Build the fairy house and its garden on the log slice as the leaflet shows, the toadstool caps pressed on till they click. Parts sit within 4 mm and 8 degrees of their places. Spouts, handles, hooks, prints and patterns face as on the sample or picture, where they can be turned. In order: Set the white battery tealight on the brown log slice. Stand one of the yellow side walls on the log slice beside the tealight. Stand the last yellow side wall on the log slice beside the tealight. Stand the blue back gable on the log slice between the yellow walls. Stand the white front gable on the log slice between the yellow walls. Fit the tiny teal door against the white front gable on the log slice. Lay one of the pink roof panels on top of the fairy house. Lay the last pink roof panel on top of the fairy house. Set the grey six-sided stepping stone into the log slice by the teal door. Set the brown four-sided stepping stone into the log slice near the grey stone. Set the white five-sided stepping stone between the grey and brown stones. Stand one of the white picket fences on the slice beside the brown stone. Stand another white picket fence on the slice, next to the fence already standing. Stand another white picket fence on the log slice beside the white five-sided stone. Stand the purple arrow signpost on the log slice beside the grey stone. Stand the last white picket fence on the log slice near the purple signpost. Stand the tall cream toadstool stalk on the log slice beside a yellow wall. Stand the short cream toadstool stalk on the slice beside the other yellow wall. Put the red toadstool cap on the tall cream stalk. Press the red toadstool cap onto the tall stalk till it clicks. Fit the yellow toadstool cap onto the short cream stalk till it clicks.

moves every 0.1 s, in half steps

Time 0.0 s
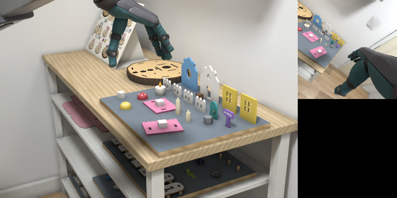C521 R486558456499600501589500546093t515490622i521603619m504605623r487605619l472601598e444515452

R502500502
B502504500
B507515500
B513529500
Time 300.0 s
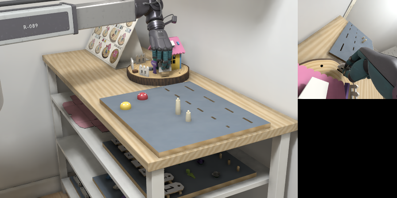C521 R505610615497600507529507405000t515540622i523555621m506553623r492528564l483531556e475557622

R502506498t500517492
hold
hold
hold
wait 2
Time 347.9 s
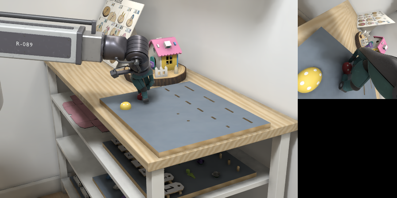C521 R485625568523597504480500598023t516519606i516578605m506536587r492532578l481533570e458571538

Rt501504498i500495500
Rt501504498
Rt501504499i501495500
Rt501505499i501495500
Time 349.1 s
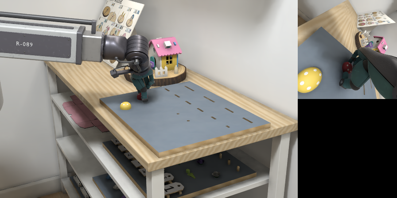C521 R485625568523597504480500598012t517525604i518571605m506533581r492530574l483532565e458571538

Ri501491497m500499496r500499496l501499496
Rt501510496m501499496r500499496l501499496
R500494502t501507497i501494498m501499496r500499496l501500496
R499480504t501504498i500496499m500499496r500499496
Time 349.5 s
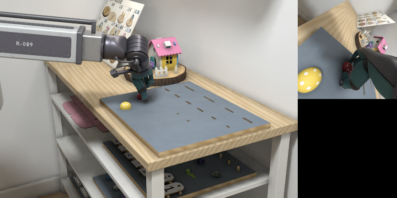C521 R485624568523597504480501598011t517525604i517571605m507532577r492529570l483530561e458570538

R497464519500504502500m500500497r500499496l500500498
R498452543500510502500m500500497r500500496
R502448565500516502500m500501498
R509452580500522502500t500505498m500501498
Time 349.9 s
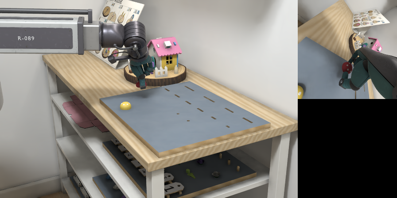C521 R485614577522598502487501599012t518525604i517571605m507532572r492528565l483530558e456562545

R508456588500526502500t500506498i501494499m500501498r499501498
R503458591500528502500t500507497i501493498
R497460592502526502500t500508497i501492497m500500499l501501500
R489464594502526500500t501509497r500500498
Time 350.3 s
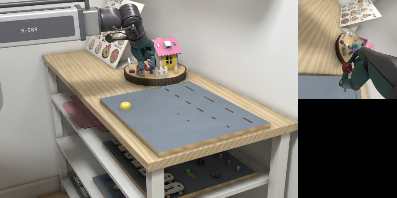C521 R485605596520598497508501600012t517525604i517571605m507533571r492529565l483531557e453554562

R483466593500528500500t501511496i502490496l501500500
R479466592500530500500
R479466594502530500500
R485468592502532500500i501491497
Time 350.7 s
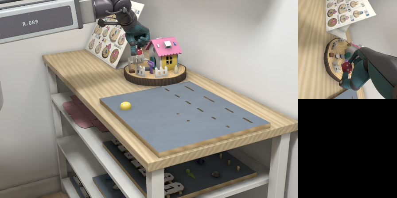C521 R480597617519598492530502595012t517525604i518570605m507533570r492529564l483531556e444548581

R497470592500534500500
R510472594500534500500
R522474594500534498500
R532478592500534498500
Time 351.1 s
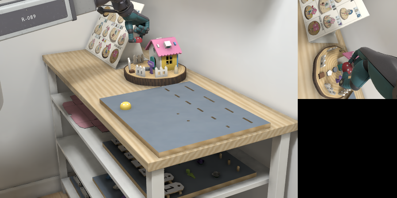C521 R482591637516598486554503584012t517525604i517570605m507533570r492529564l483531556e442543603

R539482590500532498500
R543484588499530496500
R545486587499526496500
R549490586500522498500
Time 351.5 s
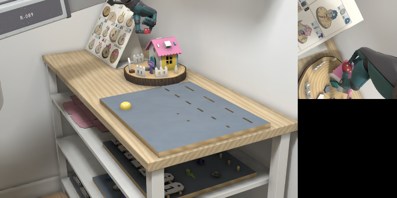C521 R490587658515597481572503570012t517525604i517570605m507533570r492529564l483531556e448539627

R542516571500514498500
R526554540500506498500
R511572514
R504566501
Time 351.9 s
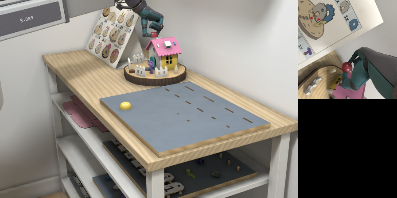C521 R496596668514597479576503565012t517525604i517570605m507533570r492529564l483531556e454547639

R500548498
R500530498t501508497i501495499m500500499
R502514498t501507497i501496499
R502506498t500505498i500497500
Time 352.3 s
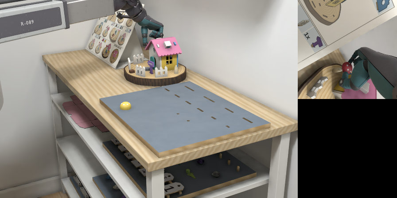C521 R496604668514597479576502565012t518525604i517571605m507533570r492529564l483531556e453553639

Rt500505498m500500501
Ri500496499l501500502
hold
hold
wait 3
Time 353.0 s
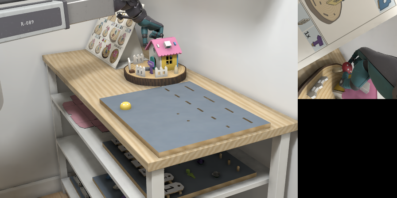C521 R496604668514597480576502565012t517525604i517572606m507533571r492529564l483531557e453554639

R502502498
R502506498
R502510498502500498500
R502510498
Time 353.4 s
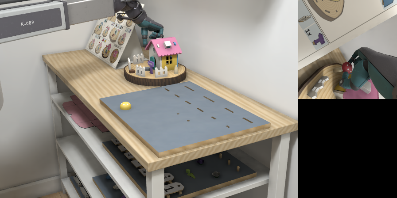C521 R496605668515597480576502565012t517525604i517572606m507533571r492529564l483531557e453555639

R501510496
R501510496500500498500
R502508498
R502506500
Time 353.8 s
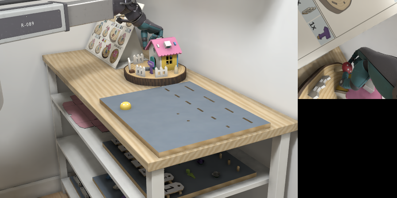C521 R496608668516597480576501565012t517525604i517572606m507533571r492529564l483531557e452557638

R502506498
R502506498
R502506500
R502506500
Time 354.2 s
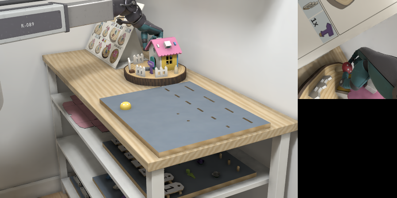C521 R496609668516597480576501565012t517525604i517572606m507533571r492529564l483531557e452558638

hold
R502502498
R502504498
R502506500
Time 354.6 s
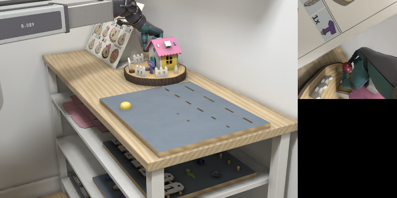C521 R496610668516597480576501565012t517525604i517571606m507533571r492529564l483531557e452559638

R502506500
Rt501505499i501494498
Rt501504499i501495498l500500501
Rt501505499i501494498
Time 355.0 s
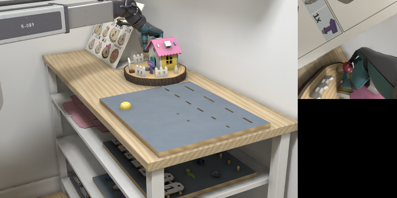C521 R496610668516597480576501565012t517525603i517571605m507533571r492529564l483531557e452560638

Rt501508498i501492497
R502504498t502513496i502486494m500500501r499501499l501500502
R502506498t503519493i504481490l501500501
R502508500t503521492i504480489r500500499
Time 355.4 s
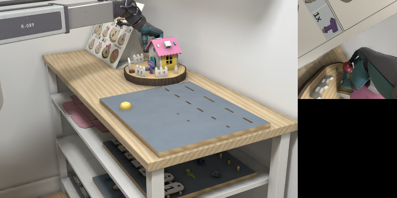C521 R496611668516597480576501565011t517525604i518569604m507533571r492529565l483531558e453560638

R502510500m500500499l501500500
Ri503482491
hold
R502510498t505522491i503483492
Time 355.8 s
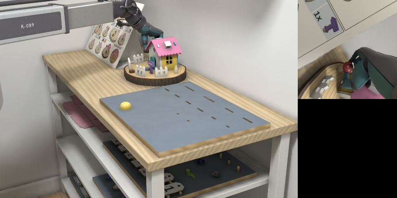C521 R496611668516597480576500565010t515525604i518568603m507533570r492529564l483530557e453560638

hold
hold
R502508500t505521492i503483493
R502504500t502510497i501492497
R502502500t499500500i500501500r500500501l500500501
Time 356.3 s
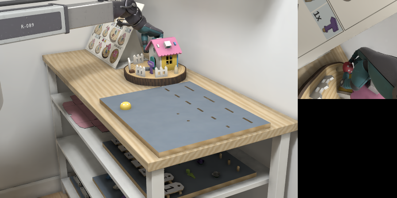C521 R496611668516597480576500565010t516525604i518569604m507533570r492529564l483530557e453560638

R502500500t500499500r500500501l500500501
Rt500499500r500500499l501500500
R502500498t500499500i500500499r500500499l500500499
Rt500498500i500501499
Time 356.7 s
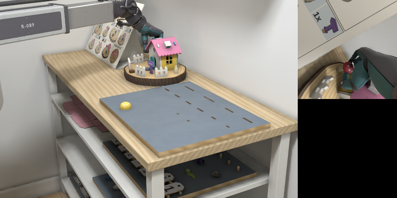C521 R496611668516597480576501565013t515524604i517571604m507533570r493529565l483530557e453560638

R502498498t500497501i500502500
R502494500t499497501i499502500
R502488500502500502500i500501500
R502482498505500503500t501499500i500501501m500501507r499501506l500500506
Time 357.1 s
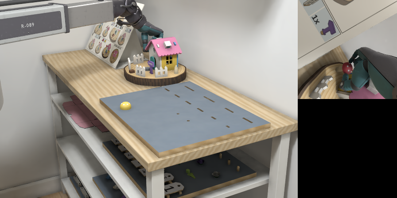C521 R496610668516597480576501565017t515521605i517573603m507533570r492529564l482530557e453559638

R504476497507500507500i499501501m500501511r499501507
R504474497510500510500i499502501m499502511r499500504l500501509
R504480497512500510500i500501501m499503508r500501503
R504486497510500508500i500501501m500502506r500501503
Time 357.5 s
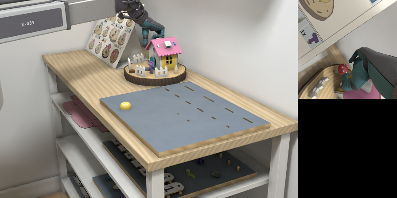C521 R496605668510599487576501565019t516521605i517575605m506535582r492530571l482531565e455554635

Rm500501503r500501503
R502498500m500501502r500501503l501501502
Rm500501501r500501503l501501502
Rm500501501l500501502
Rt501501499i500498500r499500502l500501503
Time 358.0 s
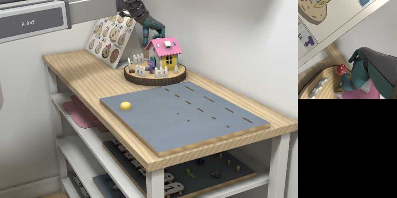C521 R497604668508599489576501565020t516521605i517575605m506536586r492532577l482532568e456553634

R502500498t501504499i500495500
R499502496t501505499r500500501
Ri501495500
R502502498t500503500i500495500
